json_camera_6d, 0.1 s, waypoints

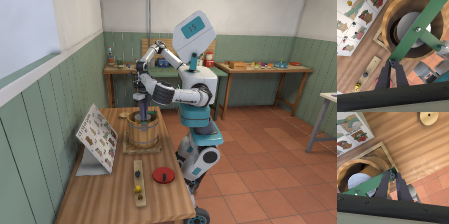R -193 -73 1489, -4 91 42, 44 -36 82, 20. L -149 34 1263, -4 90 43, 59 -33 74, 14. Base. Camera 823, 4 -91 -42
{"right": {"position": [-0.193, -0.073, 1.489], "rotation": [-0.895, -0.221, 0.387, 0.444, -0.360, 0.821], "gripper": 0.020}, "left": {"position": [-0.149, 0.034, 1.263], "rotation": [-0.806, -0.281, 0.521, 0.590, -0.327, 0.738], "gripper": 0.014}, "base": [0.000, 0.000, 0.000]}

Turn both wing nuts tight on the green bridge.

{"right": {"position": [-0.191, -0.074, 1.490], "rotation": [-0.899, -0.213, 0.384, 0.438, -0.365, 0.822], "gripper": 0.035}, "left": {"position": [-0.150, 0.034, 1.262], "rotation": [-0.812, -0.274, 0.516, 0.583, -0.324, 0.745], "gripper": 0.000}, "base": [0.000, 0.000, 0.001]}
